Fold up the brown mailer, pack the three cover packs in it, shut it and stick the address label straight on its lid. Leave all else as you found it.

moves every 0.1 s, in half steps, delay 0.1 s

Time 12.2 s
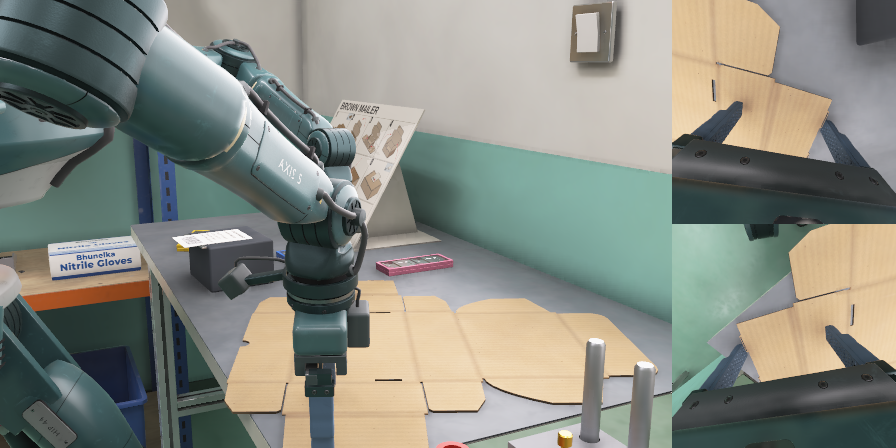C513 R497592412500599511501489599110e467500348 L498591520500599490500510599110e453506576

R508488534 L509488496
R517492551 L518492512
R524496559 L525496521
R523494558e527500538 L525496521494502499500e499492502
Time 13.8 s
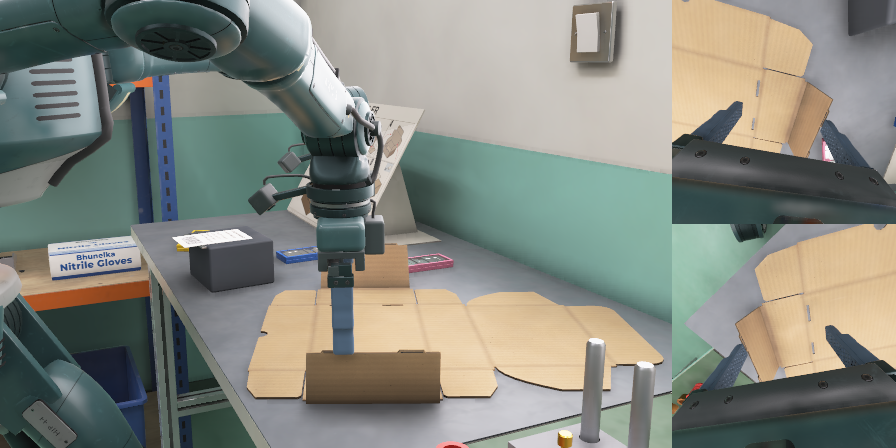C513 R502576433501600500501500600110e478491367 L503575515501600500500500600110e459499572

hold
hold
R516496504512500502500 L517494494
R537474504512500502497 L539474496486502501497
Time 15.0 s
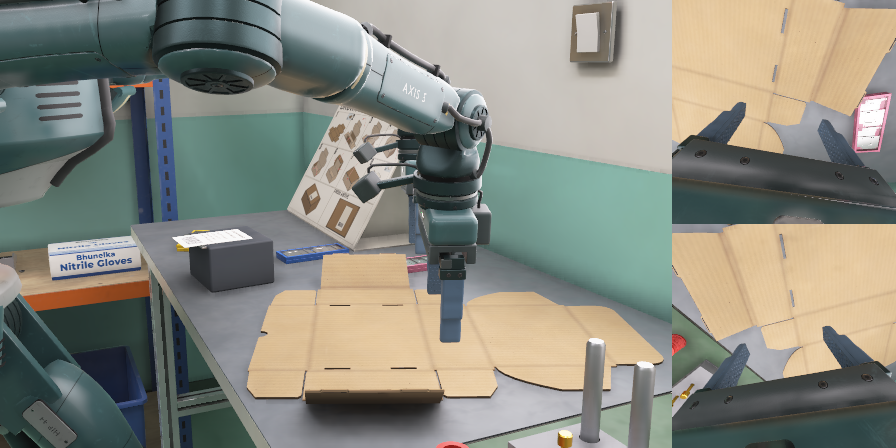C513 R531574436500599511501489599103e482497376 L532573511499599489501511599102e471501558

R524568502505500498500 L523570499497500498500
R509572500 L507572499497500498500
R500558500 L500558500498500499500
R501538503 L499538497
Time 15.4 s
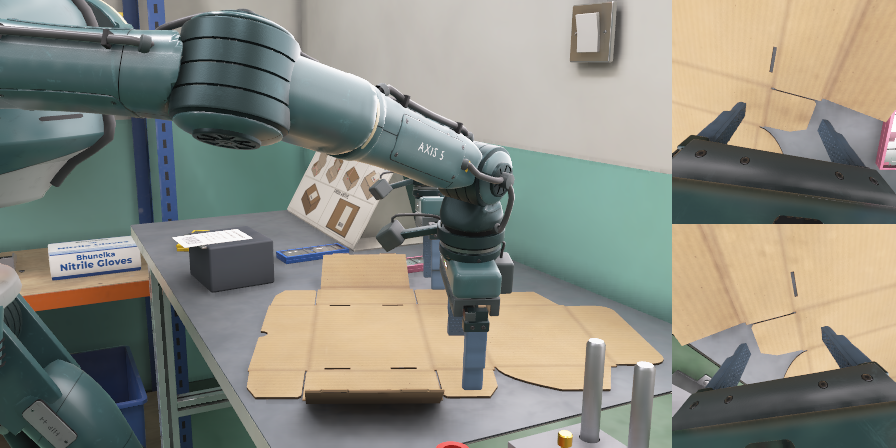C513 R535588437500599514501486599100e483507381 L537587511500599486501514599102e474509553

R500518509 L499518493
R499506513e502498513 L499506486e508496490
R498502520e503494515 L498504478498500499497
R500500521502500501494 L498502474497500501500
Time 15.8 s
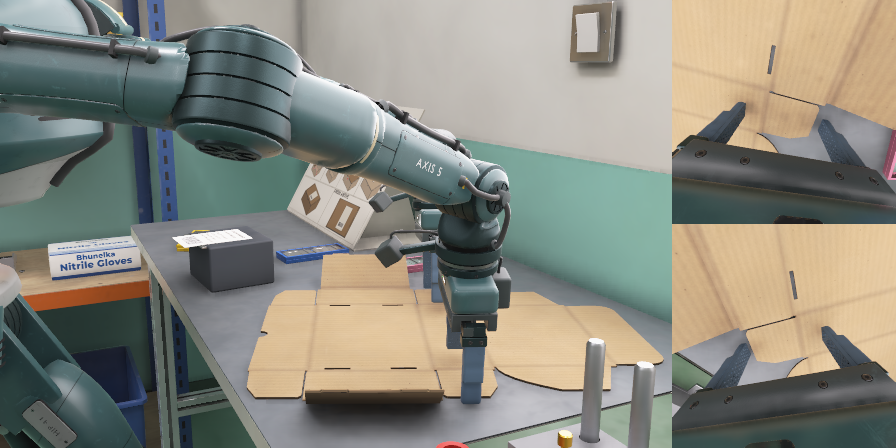C513 R535592438500599513501487599100e484510383 L537590510500599487501513599102e475511551

R499490513500500500500 L499492486499500502494
R500476509500500500487 L500478488500500500488
R498466515 L500468484498502499500
R500470504498500499494 L500470496502500501493
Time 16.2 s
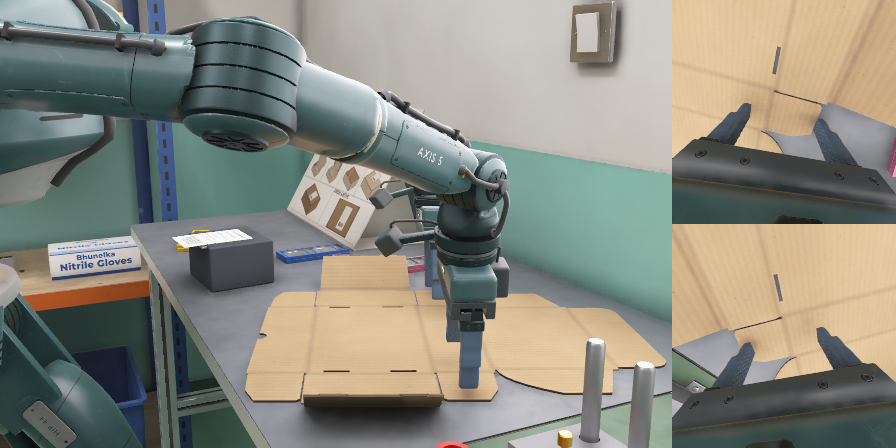C513 R535588440500599512501488599088e484508385 L537587507500599488501512599088e476510550

R499472506 L499472493502500501500
R499472511497500501493 L500472488504500500494
R499474513496500500500 L501474487
R501478519497500501491 L499478481502500501490
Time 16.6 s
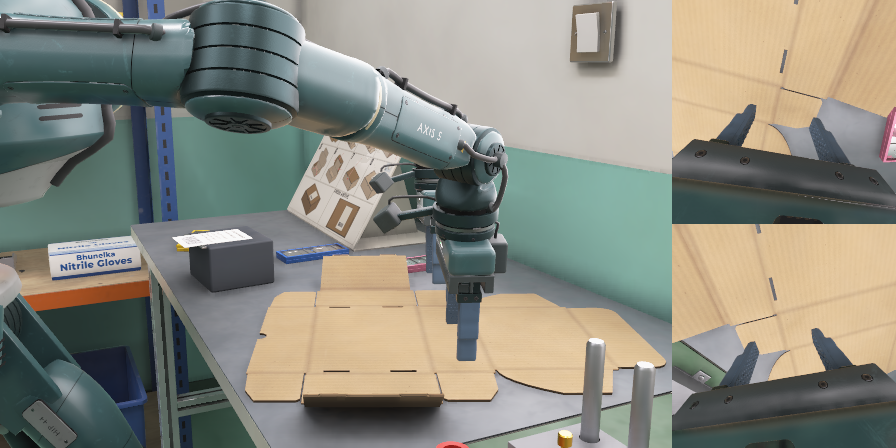C513 R535582442500599510501490599075e484505386 L537581505500600490501510600075e476506549

R500482521509500500500 L500482479489500499500
R502486522523500499489 L501484478478500499489
R501492523530500500500 L499492477472500501500
R500498530528500499488 L500498470472500501488
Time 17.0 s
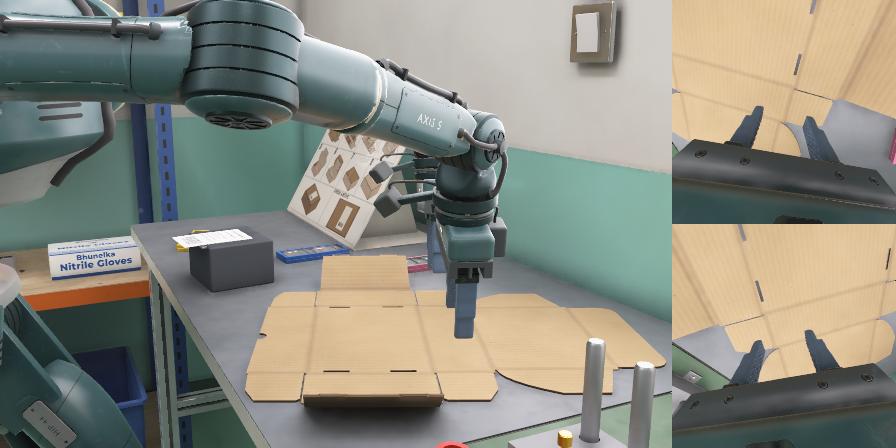C513 R536579447501598520501480598055e484504385 L537577501500598480501520598056e476506550

R500504532525500500500e497518489 L501506466474500502500
R501508535522500501489e498520499 L501510466477500501489
R500518532518500501500e498526503 L500520468482500499500e500520496
R499528531514500499500e500530509 L499528470487500499500e503518490
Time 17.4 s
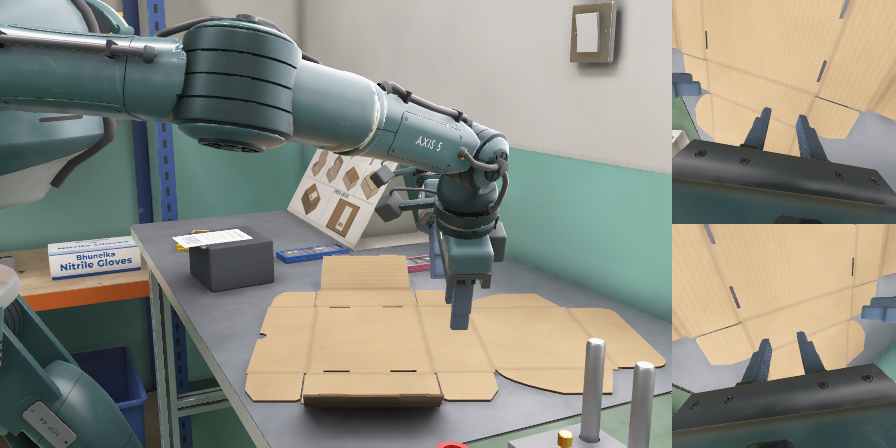C513 R536580454500593537501463593035e484508383 L537579494500593463501537593036e475511552

R501536528510500499500e498530515 L499536472491500500500
R501538523 L499538477
R499526513 L499524486498500499500
R501504503 L500504496
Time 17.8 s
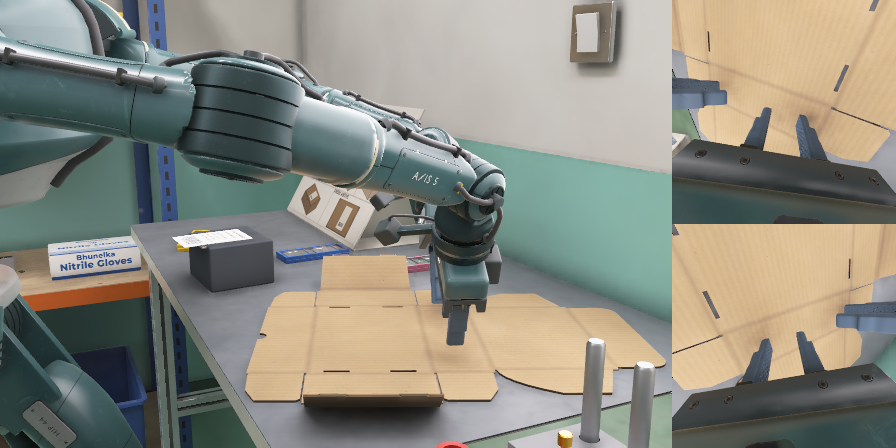C513 R536587459500591542500458591035e483514386 L537586488499591458501542591036e476515549

R499466493 L501466507
R499440486 L501440514
R500452488 L500452512
R500482496
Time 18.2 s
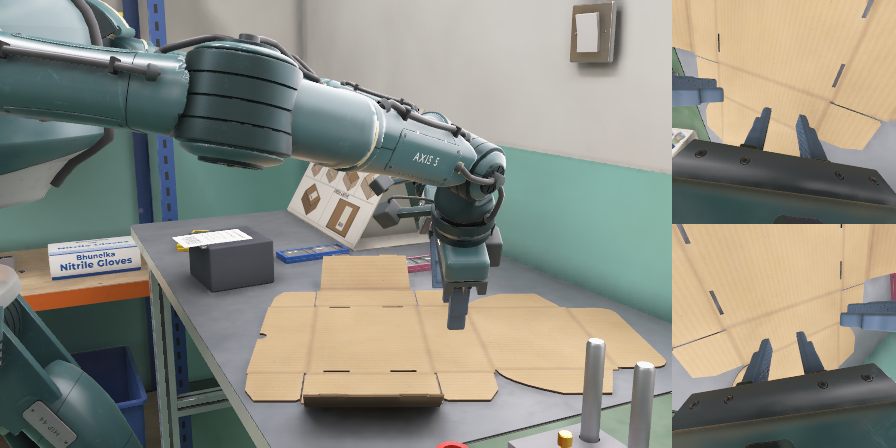C513 R536580458501591542500458591035e483511384 L537578490500591458501542591036e475513551

L500500500
hold
R497494496 L500494504
R492468477 L494468524502500501500
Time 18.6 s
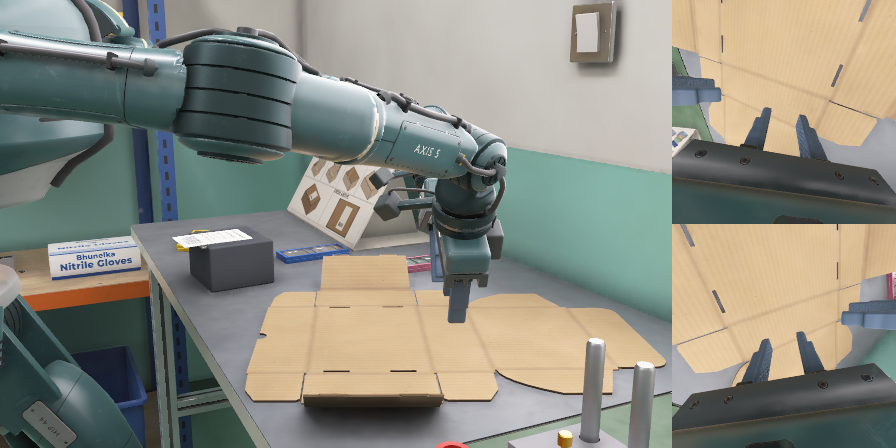C513 R535579457501591542500458591035e483510383 L536578490500591458501542591036e475512551

R482444458497500501512e492452452 L483442543504500500512
R456448452491500500500e487446440 L458446547507500499500
R429472458487500499523e480456441 L430472544512500500524e454464562
R412496465486500501500e481468448 L413496537515500502500
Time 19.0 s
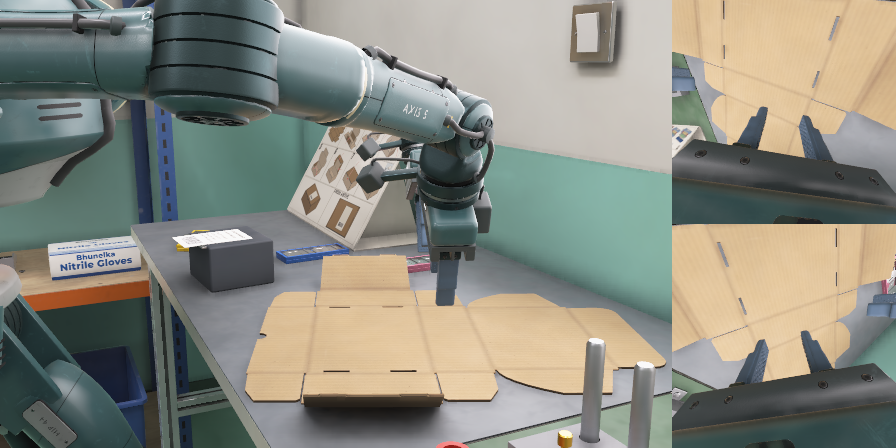C513 R529570449501592538501462592051e482502374 L530569498500592462501538592050e470506559

R409504470486500501518e480468454 L408502529515500502520
R405512473486500501500e483474465 L405510527513500501500
R405512473485500503518e485476473 L407512528513500501518
R405514473485498503500e487478479 L408514526515500502500
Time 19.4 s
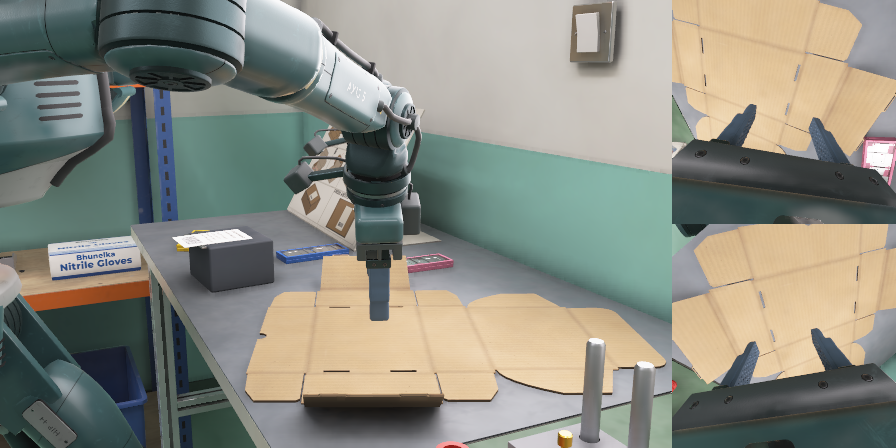C513 R509571443501596528501472596078e477496364 L510569505501596472501528596079e460501571

R409518475486498501518e489484483 L409518525515500502517
R414536477486500501500e495492493 L414534523515500502500
R425552483486500501500e505508507 L426550518513502501500
R444572490490500501500e511530517 L444572510511502501500
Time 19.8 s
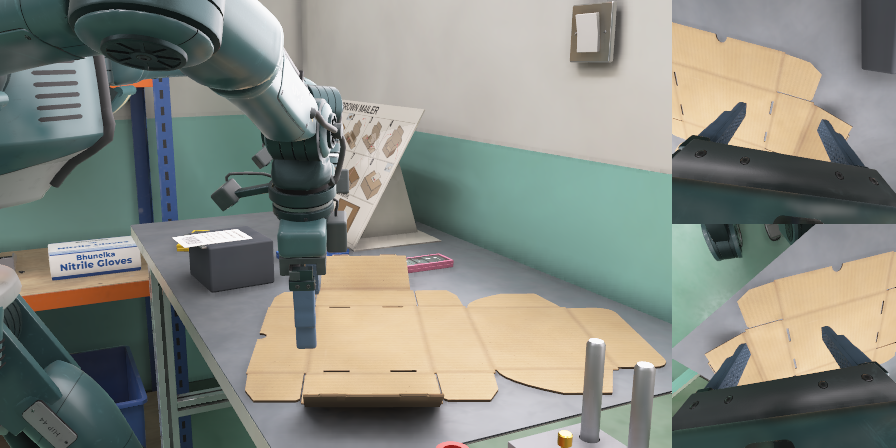C513 R490576438501598518501482598100e475492360 L492575510501598482500518598100e450501578

R463580496495500502500e513542521 L461580504
R480566498e510536515 L479566500
R495538502 L494538499
R498518508 L500518491
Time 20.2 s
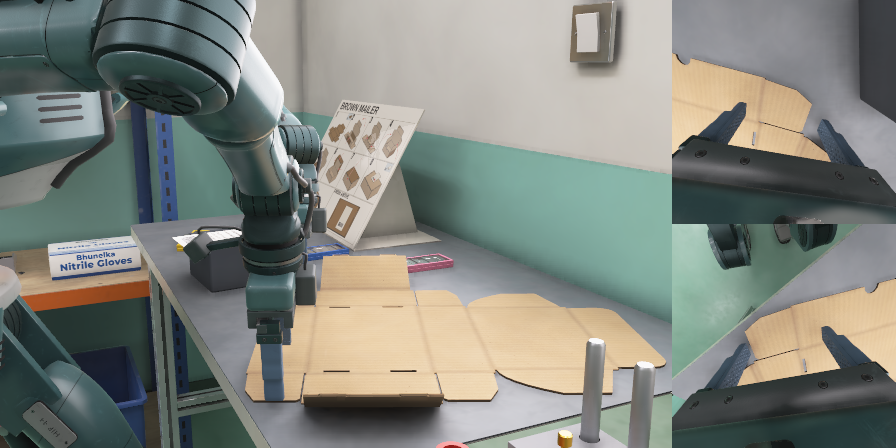C513 R483590437500599514501486599100e477499363 L485589511500599486501514599100e449506579

R498506515 L499506486
R499504522 L500502479
R500500521502500501493 L500500479499500502493
R500490512500500500500 L501490487500500500500
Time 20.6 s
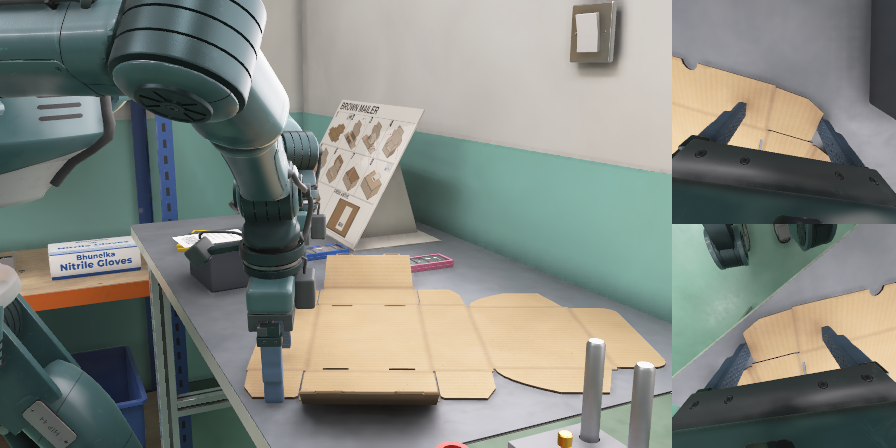C513 R483592440500599513501487599101e479501366 L485590509500599487501513599101e452507577

R501476510500500500488 L501476489498500499487
R498466515503498499500 L502466485498500499500
R499466522504498500491 L502466480497500498490
R498470524504498500500 L501470478497500498500
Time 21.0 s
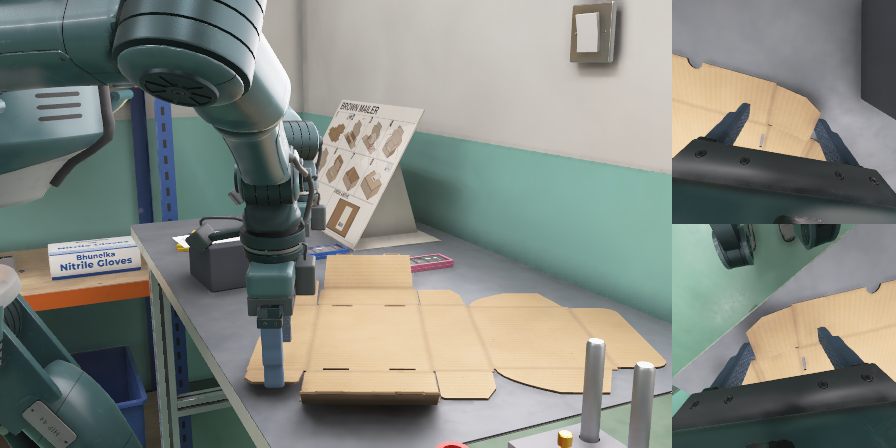C513 R484587439500600508502492600087e479498367 L485586510500600492500508600087e453506576

R497472530504498500490 L500472470496502500491
R499476531504498500500 L501478469496502500500
R497482537509498500488 L502482464491502500487
R500486525515500502500e497498494 L503486474484500500500
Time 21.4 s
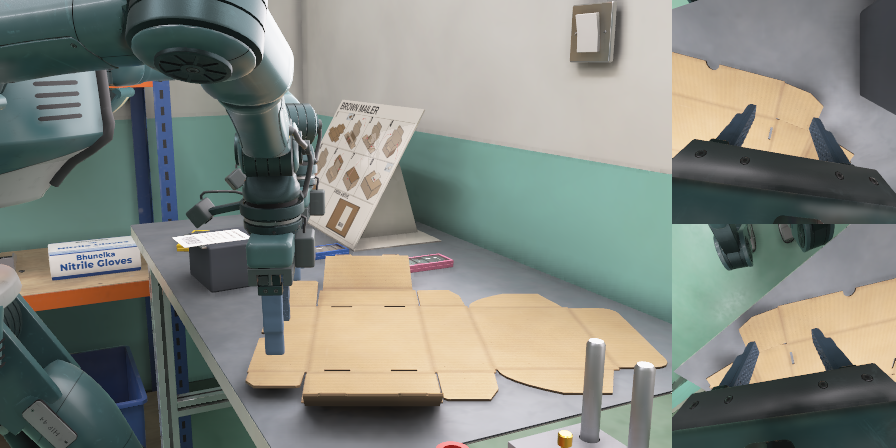C513 R483581443501600508501492600070e480494370 L485580505500600492501508600071e455503575

R501482523525500500489 L501484478475500500489
R500488525530500499500 L500490475470500500500
R500496530530498500488 L500496470470498500489
R500502532527498501500 L500502468475498500500
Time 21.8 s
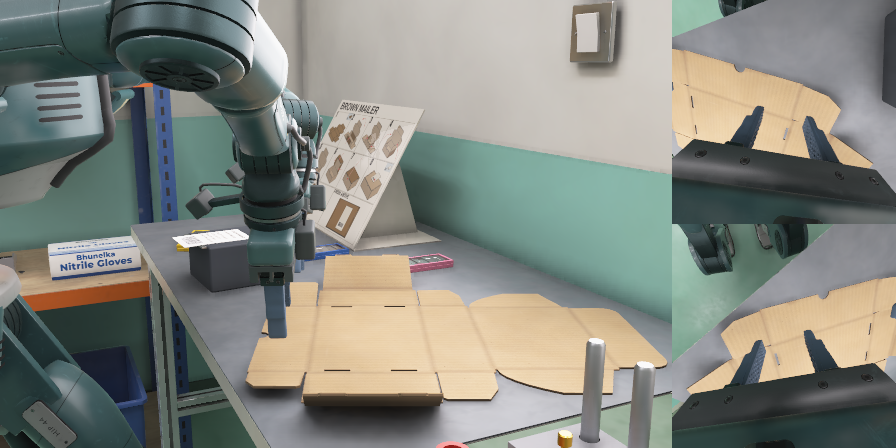C513 R483579449500597525501475597051e478496367 L485578500500597475501525597051e452504577

R502508533523500499489 L501508466478500499489
R500518532519502499500 L500520468482502499500
R501528530513500501500 L499528470487500499500
R501536528509500500500 L499536472491500500500
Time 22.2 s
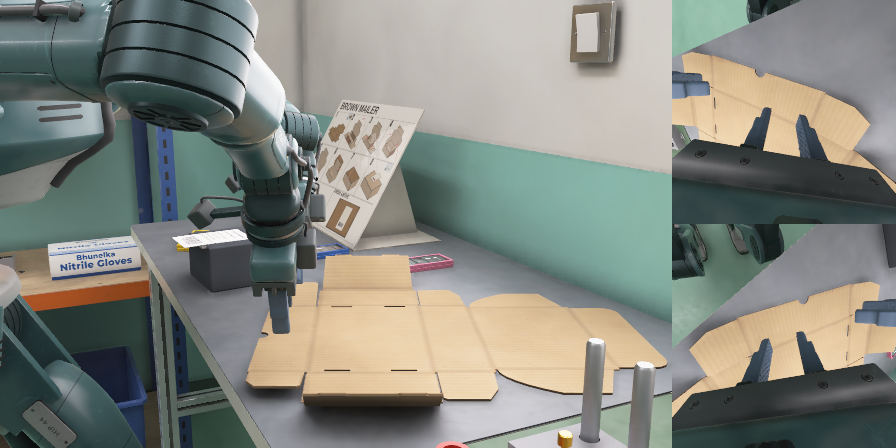C513 R483582456501592540501460592035e478502364 L485581493500592461501539592036e451508577

R499538522 L500538475e518514487
R499524513 L499526486497500501500e516504488
R500502504 L500502496e503498499
R499466493e497476489 L501466510
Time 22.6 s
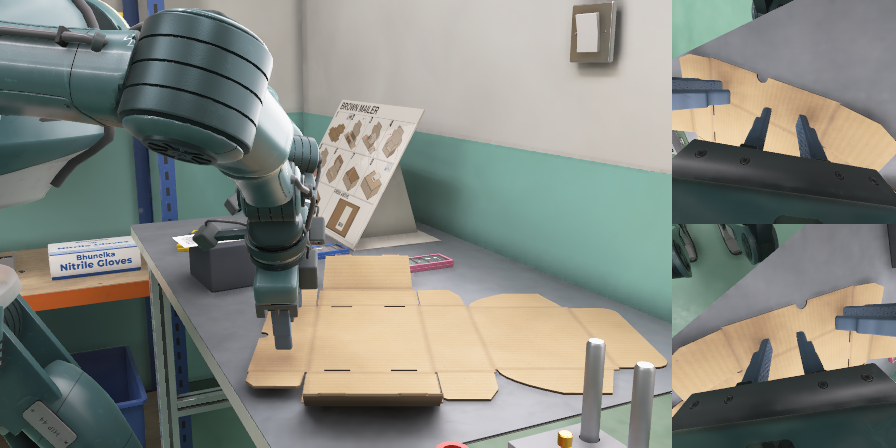C513 R484588460500591542501458591035e479508368 L484587489499591458501542591036e455511574

R499440486e494456478 L501440514
R500454488 L499454511
R500484496 L498482503
hold
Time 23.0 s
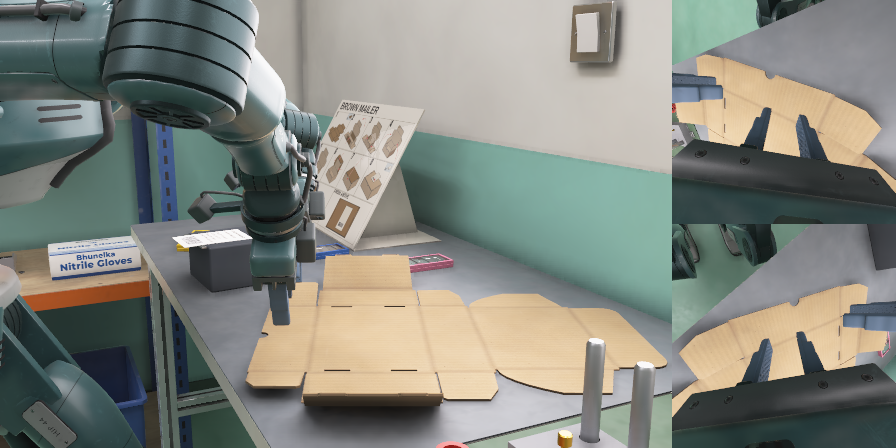C513 R483579458501591542501458591035e478502365 L484578491500591458501542591036e452507577

hold
R527482488497500501508 L530484512503500499507
R557466472496500500516 L559468526507500499515
R576472462494500499500 L574472532507500499500
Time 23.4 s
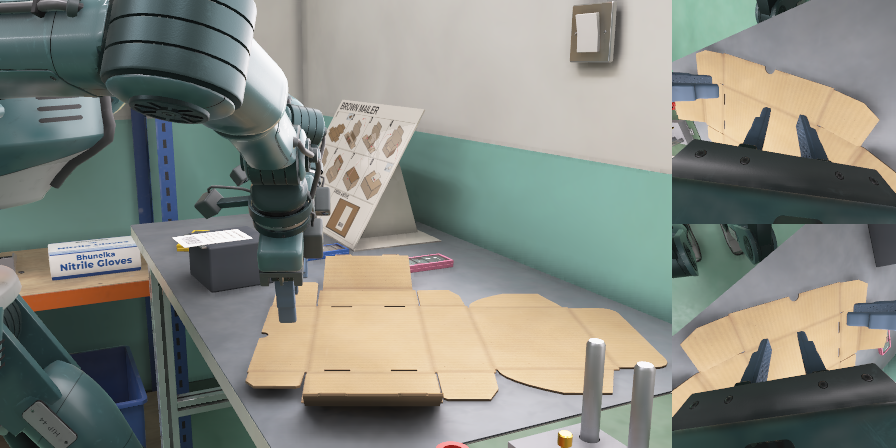C513 R487576456500591541501459591042e478501364 L489575492500591459501541591042e452507577

R577488460493500501512 L577488534507500499512
R579496461493502501500e497496494 L580496533507500499500
R580498460494502499508e500498500 L580498533507502499508e531490476
R580498460494500499500e503502506 L580498533507502499500
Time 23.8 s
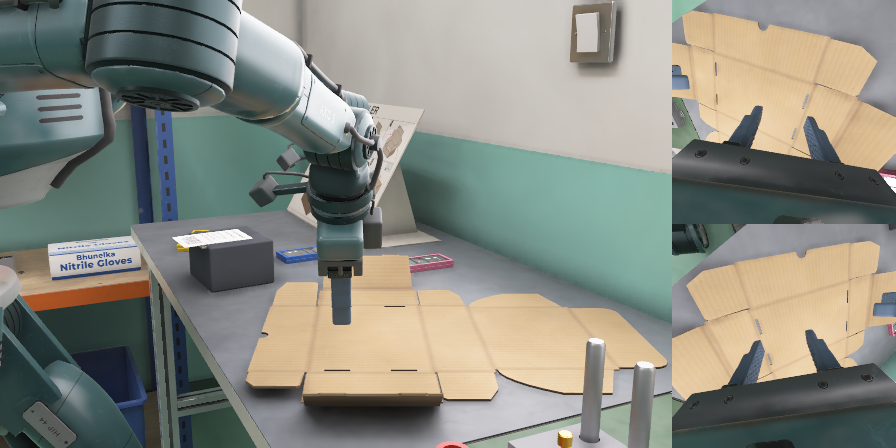C513 R504574447500593537502463593063e476499361 L505573499500593464501536593063e456505574

R580500460494500499507 L580500533507500499508
R579500461494500499500 L580502533507500499500
R579502461491502500508 L580504533507500499507
R576518467491502500500 L576518528507500499500
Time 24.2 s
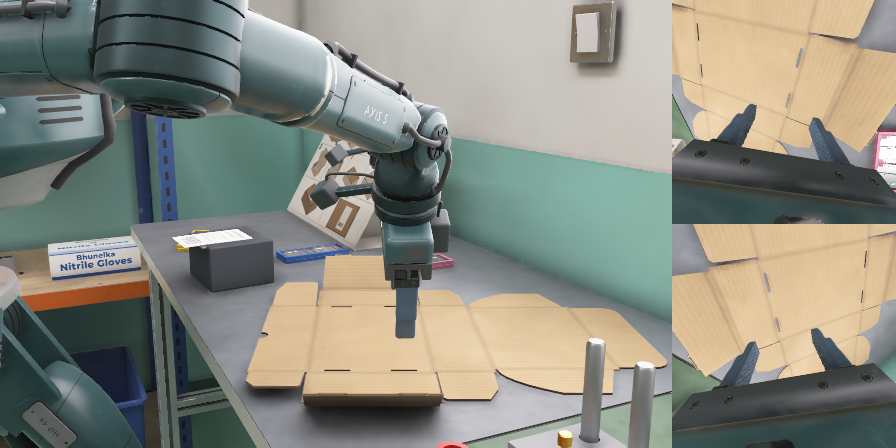C513 R520574439500595532501468595078e477500363 L522572506499595468502532595079e463505568

R570534473494500499508 L570538523507500499508
R555558483494500499500e513530539 L555558512507500499500e535524453
R539570492494502499500e515532543 L537570504507500499500e526528457
R521560500 L518560501e513524473
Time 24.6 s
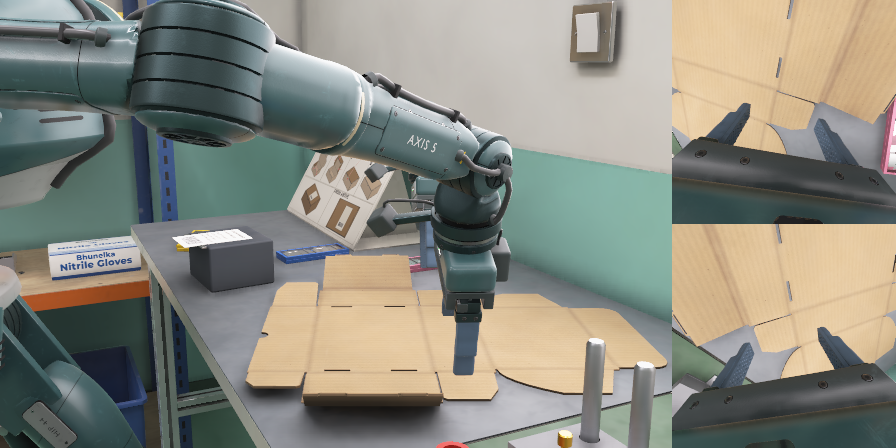C513 R534582433500596527502473596090e480505369 L536581510499596473502527596090e471509558

R506538501 L505540498
R501516507498500499500 L502516492
R500506512498500499500 L500504488
R500500516 L500500484
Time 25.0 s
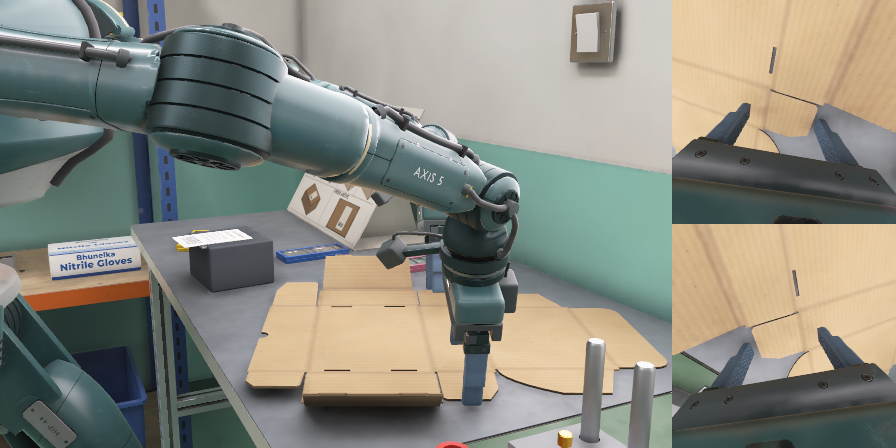C513 R535589434500597526502474597090e481510374 L537588509499597474502526597090e473513553

R500498516500500500493 L500496484500500500493
R499486513 L500486484
R499474513500500500488 L501474487500500500491
R498468515 L499470486
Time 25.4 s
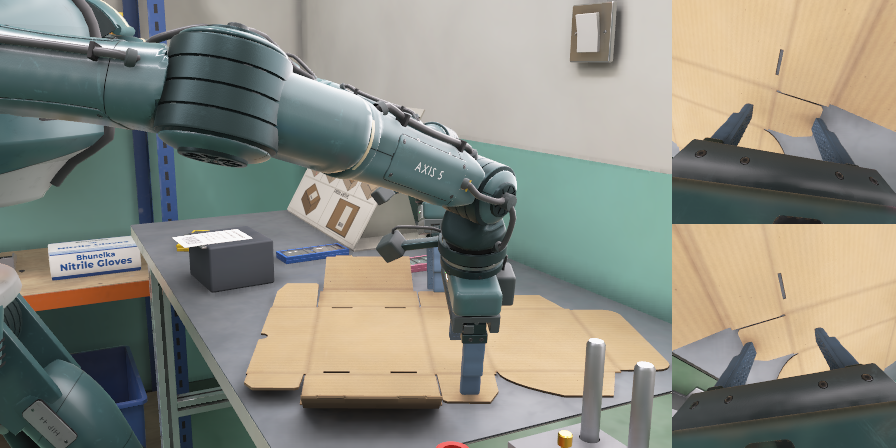C513 R535588437500597526502474597079e482510376 L537586506499597474502526597079e474512552

R500470521500500500492 L498472483500500500492
R501476523 L499476477
R500482525 L500480475
R500490516 L501488482
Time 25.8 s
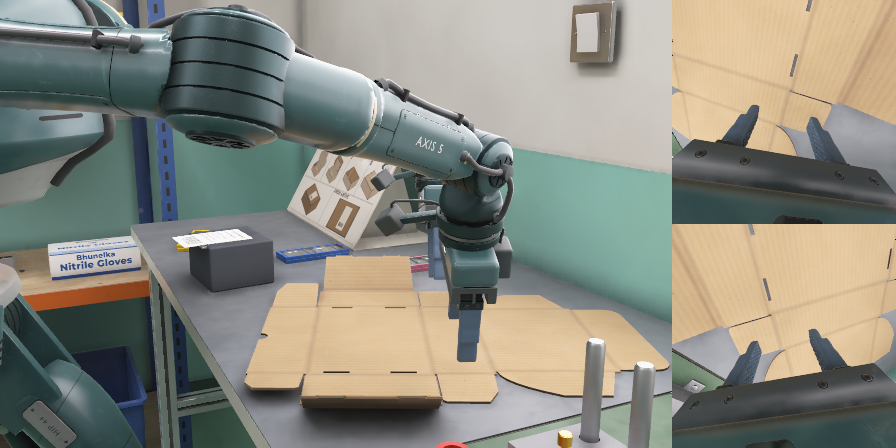C513 R535582442500597526502474597067e483507378 L537581502499597474502526597068e475510552

hold
hold
hold
R499504481496500500511 L500506516504500500511
R497508464491500500522 L500512530509500500522
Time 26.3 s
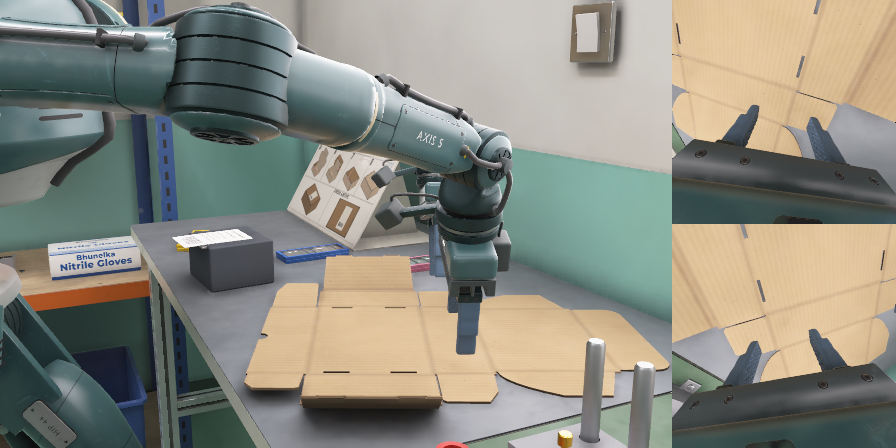C513 R535581443500597526502474597067e483506379 L537580500499597474502526597068e475509551

R498514458489500499500 L499518534512500500500
R499520461488500500521 L501524528512500500518
R498532471490502501500e501502503 L500530521510500499500e506500494
R498538483490502501500 L500532512510502499500
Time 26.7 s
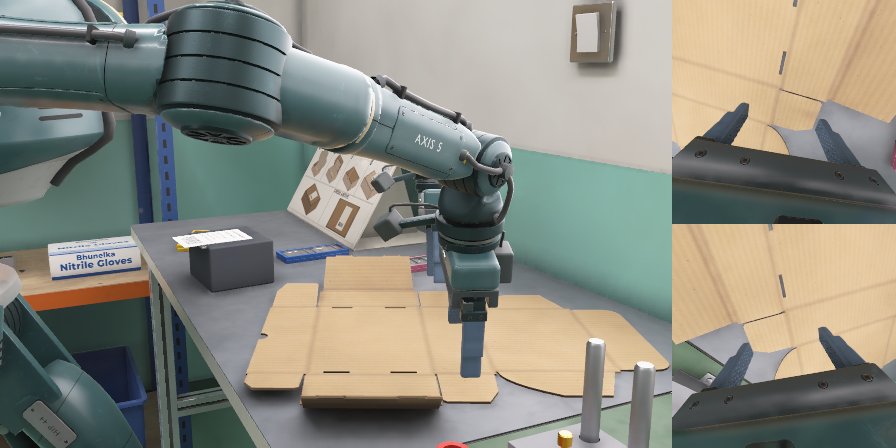C513 R535584435501598519502481598097e482506377 L537583506499598482502518598098e475510551

R499532493 L500528504
R501524498 L500524500
R501520498 L500520500
R500518500 L500516500
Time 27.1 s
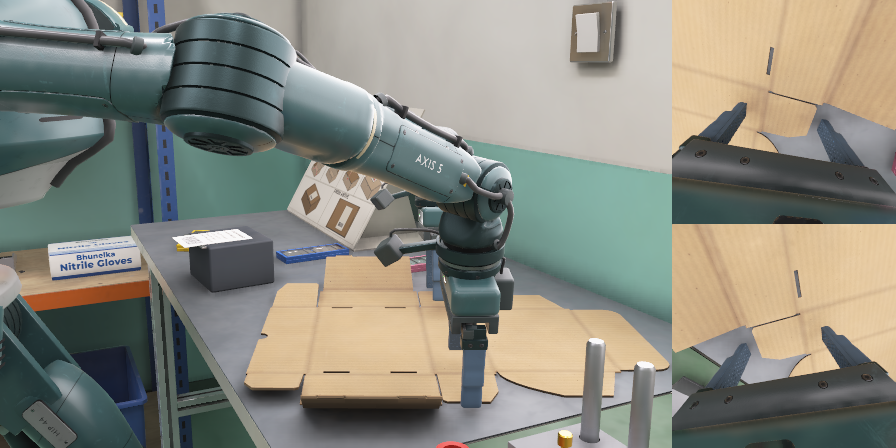C513 R535590433500599514503486599100e483508378 L537589508500599486503514599100e476511550

L500514500
hold
R500510500500500500500
hold
